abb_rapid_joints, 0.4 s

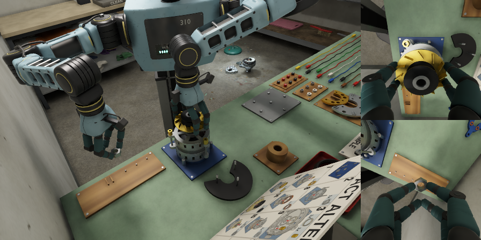R joints 88 53 -78 103 -89 100 -97, 474 -229 171, 0 0 -100, 84 -54 0, 19, tips 18 -17 130, 19 18 130, -19 7 127, -19 -6 126. L joints 118 16 -110 107 -67 72 111, 384 1 150, 0 1 -100, 87 49 0, 85, tips 19 51 132, 19 -51 132, -19 -50 132, -19 50 132. Torso joints 700. Base. Camera 917 -51 611, -76 3 -65, 11 99 -9
T_ROB_R: MoveAbsJ [88.2,53.1,-78.3,103.0,-88.7,100.3,-97.1], vmax, fine, tool0;
T_ROB_R: g_MoveTo 18.7;
T_ROB_R: Set_thumb [18.4,-17.3,129.9];
T_ROB_R: Set_index [18.6,17.6,130.3];
T_ROB_R: Set_middle [-18.6,7.0,127.3];
T_ROB_R: Set_ring [-18.6,-5.6,126.4];
T_ROB_L: MoveAbsJ [117.6,16.3,-110.3,106.8,-67.1,72.4,111.3], vmax, fine, tool0;
T_ROB_L: g_MoveTo 85.4;
T_ROB_L: Set_thumb [18.5,50.8,131.8];
T_ROB_L: Set_index [18.6,-50.8,132.0];
T_ROB_L: Set_middle [-18.6,-50.3,131.7];
T_ROB_L: Set_ring [-18.6,50.5,131.7];
Set_torso [700.1];
Set_base [0.0,0.0,0.0];

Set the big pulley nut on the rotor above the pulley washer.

T_ROB_R: MoveAbsJ [88.2,53.1,-78.3,103.1,-88.7,100.3,-97.0], vmax, fine, tool0;
T_ROB_R: g_MoveTo 3.9;
T_ROB_R: Set_thumb [18.4,-7.6,126.8];
T_ROB_R: Set_index [18.6,2.6,124.3];
T_ROB_R: Set_middle [-18.6,1.6,124.7];
T_ROB_R: Set_ring [-18.6,-2.9,125.3];
T_ROB_L: MoveAbsJ [116.5,16.0,-111.3,107.1,-68.5,71.1,111.8], vmax, fine, tool0;
T_ROB_L: g_MoveTo 70.4;
T_ROB_L: Set_thumb [18.8,41.2,132.6];
T_ROB_L: Set_index [19.6,-34.6,132.9];
T_ROB_L: Set_middle [-17.6,-34.8,132.0];
T_ROB_L: Set_ring [-18.1,33.0,132.2];
Set_base [0.1,-0.2,0.0];
